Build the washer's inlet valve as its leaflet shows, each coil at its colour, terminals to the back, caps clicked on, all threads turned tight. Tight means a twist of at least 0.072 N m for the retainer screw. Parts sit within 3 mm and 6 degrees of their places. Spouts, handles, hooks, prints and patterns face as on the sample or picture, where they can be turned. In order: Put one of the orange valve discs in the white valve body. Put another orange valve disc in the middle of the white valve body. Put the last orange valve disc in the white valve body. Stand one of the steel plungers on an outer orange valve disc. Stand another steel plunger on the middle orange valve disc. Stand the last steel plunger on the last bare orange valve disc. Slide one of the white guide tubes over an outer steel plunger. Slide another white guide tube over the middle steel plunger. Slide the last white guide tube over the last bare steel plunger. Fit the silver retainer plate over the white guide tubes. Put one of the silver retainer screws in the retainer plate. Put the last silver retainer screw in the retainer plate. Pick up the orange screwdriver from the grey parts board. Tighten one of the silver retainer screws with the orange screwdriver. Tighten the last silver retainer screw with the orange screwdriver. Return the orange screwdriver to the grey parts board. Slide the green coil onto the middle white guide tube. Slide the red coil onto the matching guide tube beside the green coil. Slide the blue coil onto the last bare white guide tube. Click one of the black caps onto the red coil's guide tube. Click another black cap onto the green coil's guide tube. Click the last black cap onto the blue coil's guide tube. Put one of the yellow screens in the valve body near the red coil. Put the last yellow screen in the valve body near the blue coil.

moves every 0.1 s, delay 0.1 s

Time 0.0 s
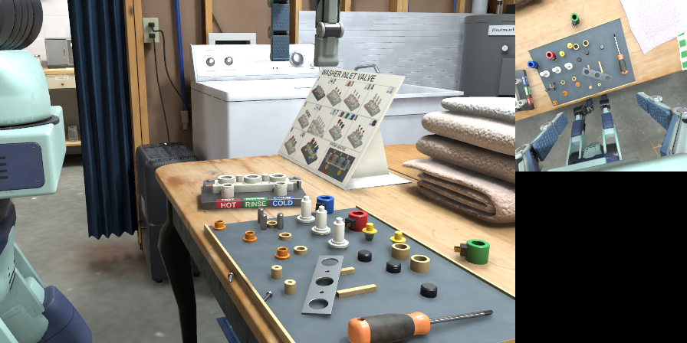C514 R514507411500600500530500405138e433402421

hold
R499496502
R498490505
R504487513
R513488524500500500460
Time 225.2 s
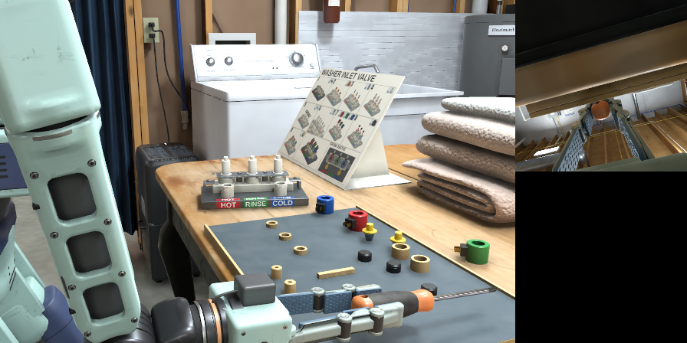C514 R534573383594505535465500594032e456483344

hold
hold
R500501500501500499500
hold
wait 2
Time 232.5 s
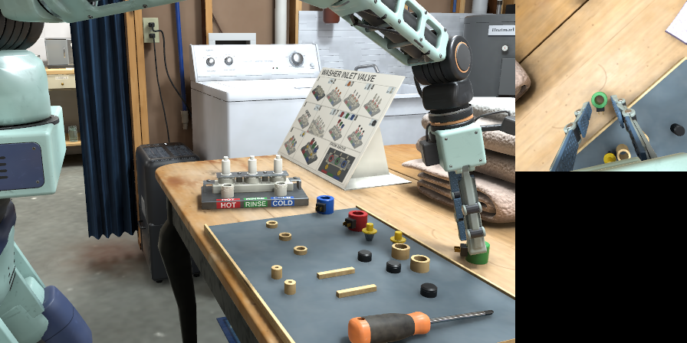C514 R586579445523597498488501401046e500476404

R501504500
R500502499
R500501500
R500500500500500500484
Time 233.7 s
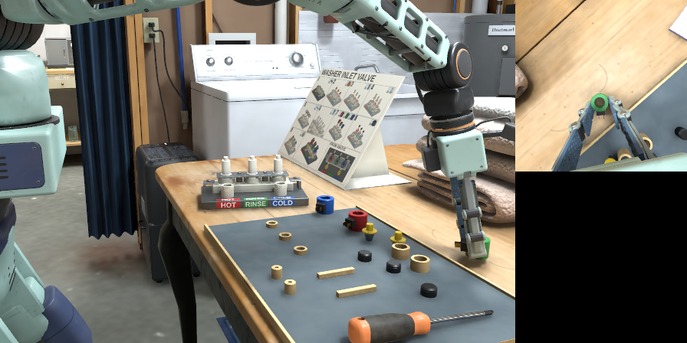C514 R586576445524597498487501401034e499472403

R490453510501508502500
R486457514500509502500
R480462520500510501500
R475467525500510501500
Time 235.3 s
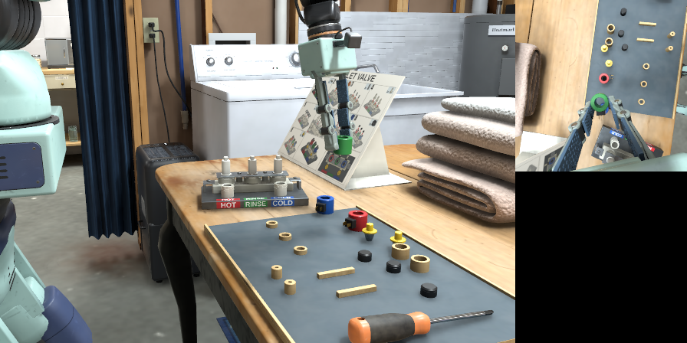C514 R534545495513598485423500436034e488441435

R462500538500514500500
R462500538500513500500
R463501537500512500500
R463502536499511500500
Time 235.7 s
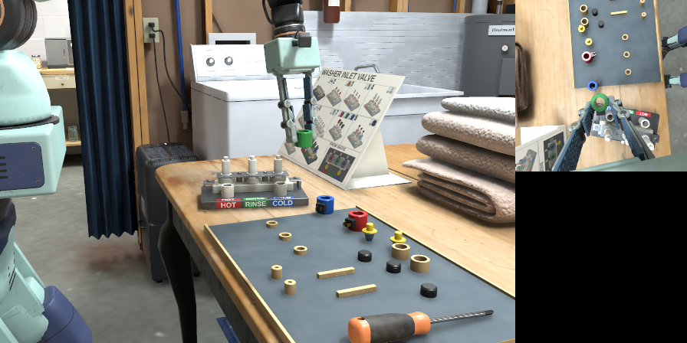C514 R517545511510598482412500453034e485441449

R463505537499510500500
R464507536500509500500
R468512531500508500500
R475516524500506499500
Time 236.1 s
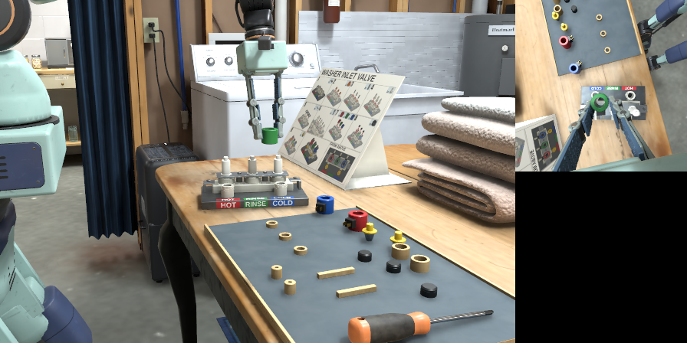C514 R501548527507597479406500467034e481446463

R486515514
R495511505
R499506500
R500503500
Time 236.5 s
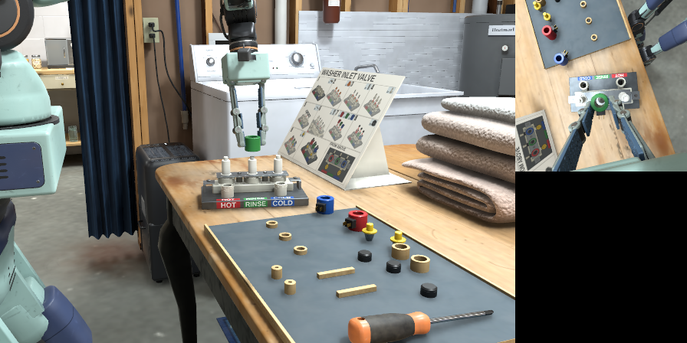C514 R495554531507597478404500471034e480449467

R501501500
hold
hold
hold
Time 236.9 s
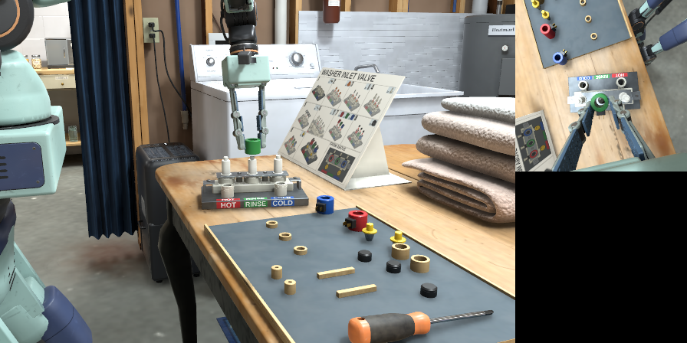C514 R495554531507597478404500471034e480449467

hold
R499501500500501500500
R499503501499501501500
R499505502498501501500
R500505502
R500505500
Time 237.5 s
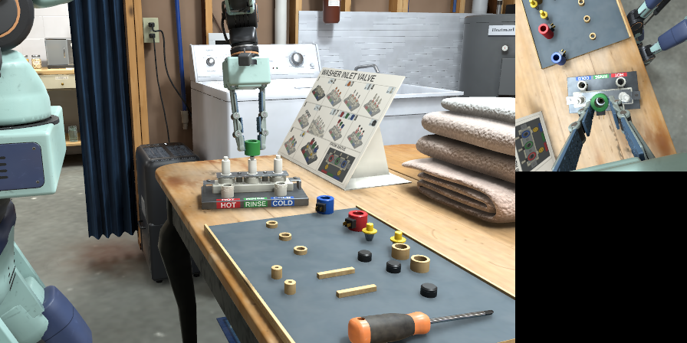C514 R495556532506597477404499472034e480451469

R500504499
R500504500
R500503500
R500503500
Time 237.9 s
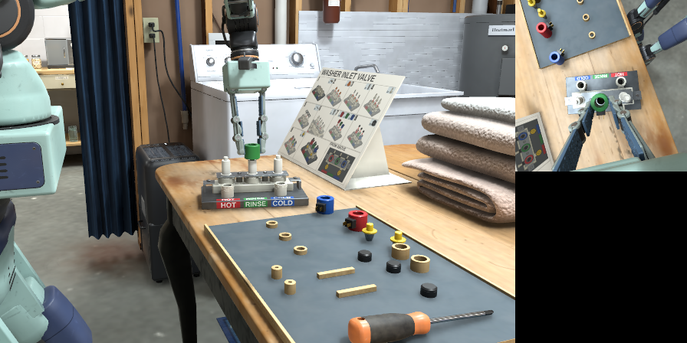C514 R495558532506597477404499472034e481452469

R500503500
R500505500
R500506500
R500506500
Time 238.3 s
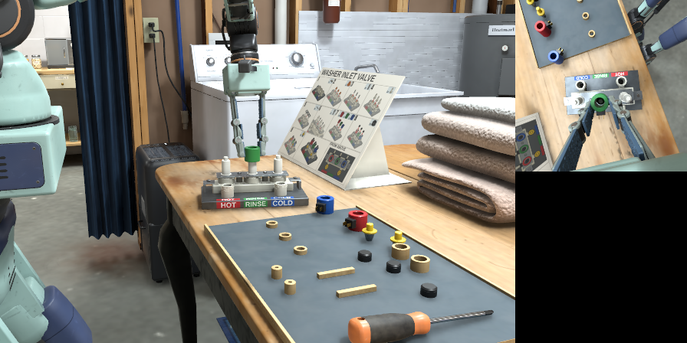C514 R495559532506597477404499472034e481453469

R500505500
R500505500
R500505500
R500505500
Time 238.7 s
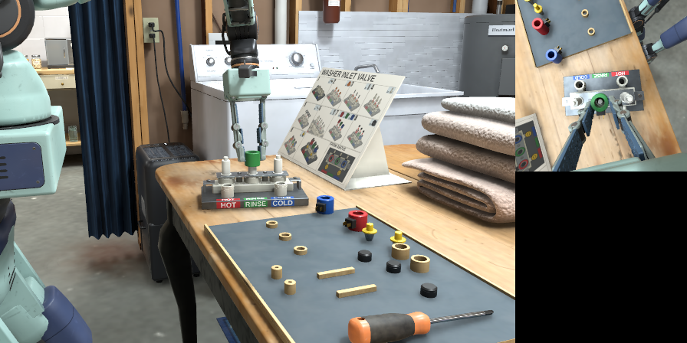C514 R495562532506597477404499472034e481454470

R500505500
R500505500
R500504500
R500503500
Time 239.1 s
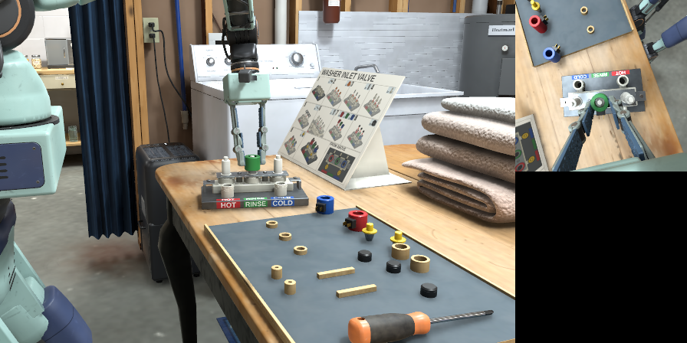C514 R495564532506597477404499472034e481455470

R500502500
R500502500
R500502500
hold
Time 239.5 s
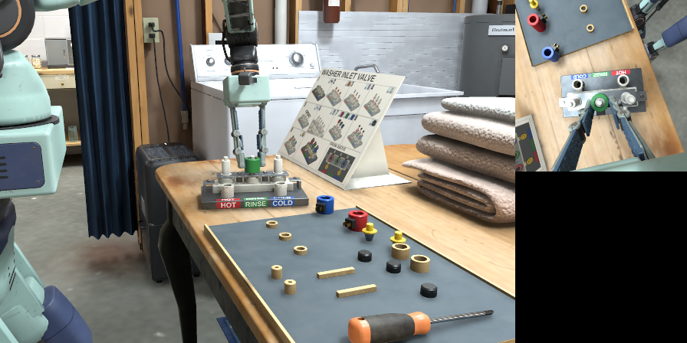C514 R495565532506597477404499472034e482456471

hold
R500500500500500500510
R500500500500500500509
hold
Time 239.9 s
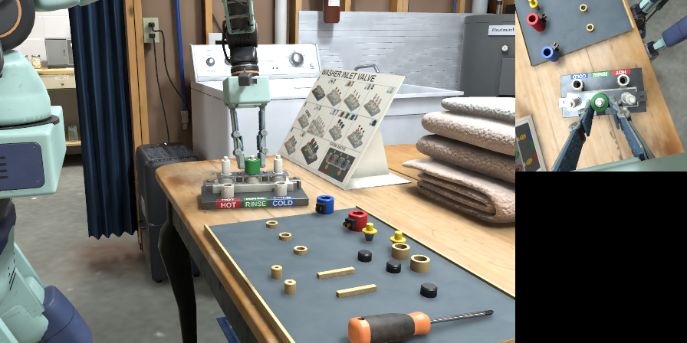C514 R495565532506597477404499472038e482456471

hold
hold
R500495500
R500486500
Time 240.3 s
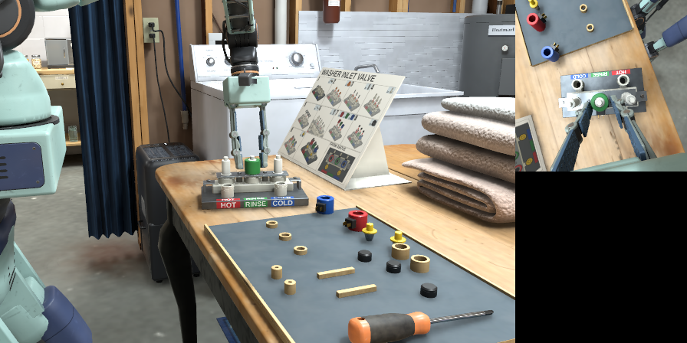C514 R495565532506597477404499472043e481456471

R502479498
R505476494
R513478484501500501500
R524484472503499501505
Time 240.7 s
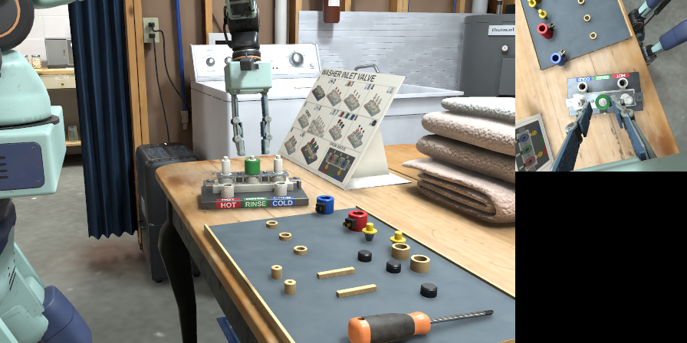C514 R498555529506597477404499472043e482449465

R533490463504499502500
R536494459504499502500
R537497458504499502500
R536498458505499502500
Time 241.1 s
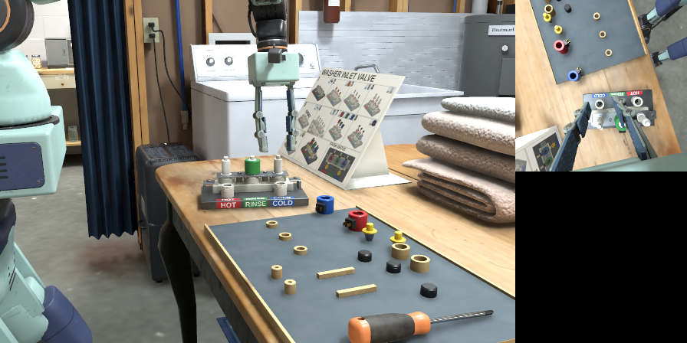C514 R513552512504599484405499470048e487444447

R535499459505499502500
R536501458505499502500
R536504459505498502500
R537506458505498502500
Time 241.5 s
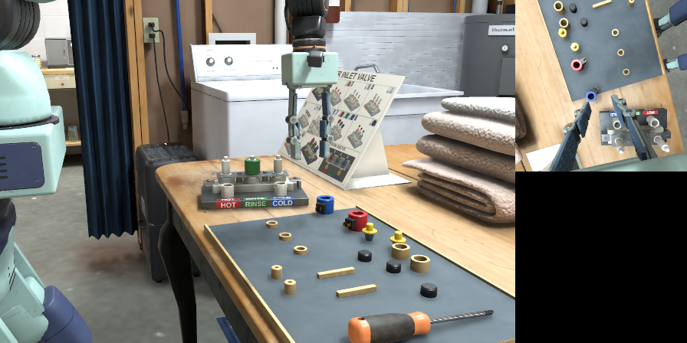C514 R530552494501600492405498468048e491444429

R534510461505499501500
R533517461504499501500
R527523469503499501500
R517529480502499500500
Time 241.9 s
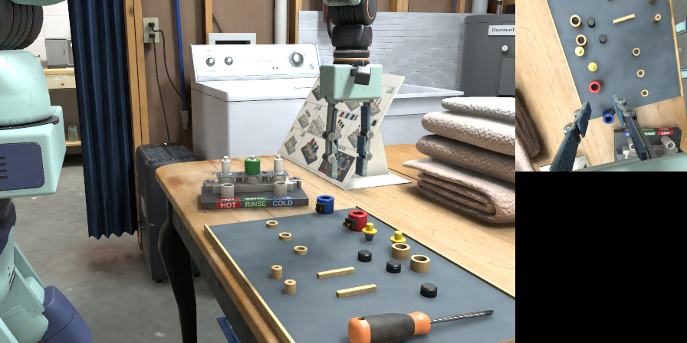C514 R543559478498600499406498466048e494451417

R508526491501500500500
R503518497
R501511499500500499500
R500505500
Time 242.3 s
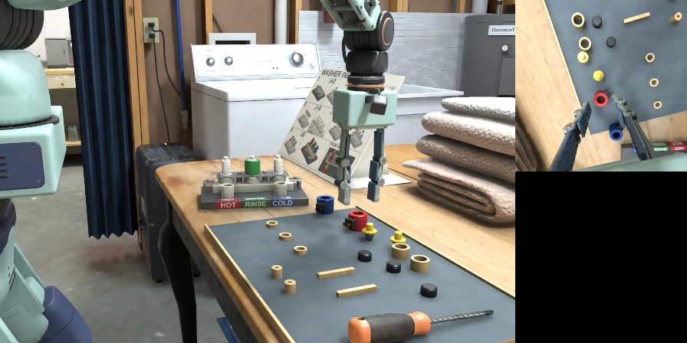C514 R546568476498600500406499466048e497456416

hold
R500500500
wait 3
R500503500
R500506500
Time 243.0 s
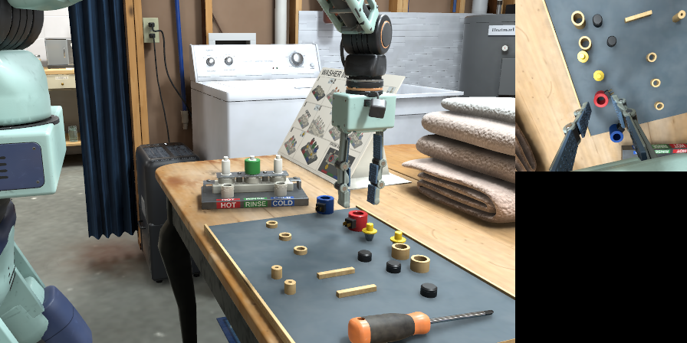C514 R546569475499600500406499466048e497457416

R500510500501500500500
R500512500
R500510500e501502503
R500506501
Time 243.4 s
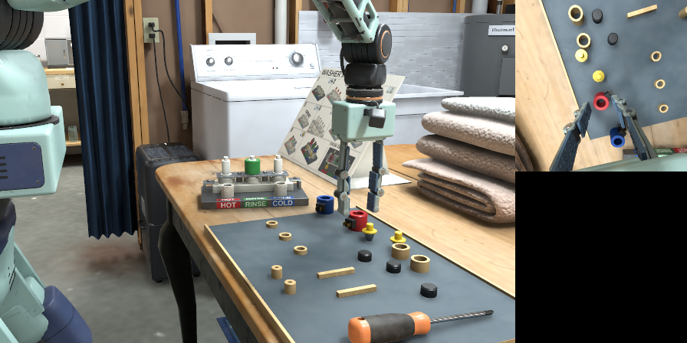C514 R546573475499600501406499466048e497459416

hold
R500501500500499500482
hold
hold
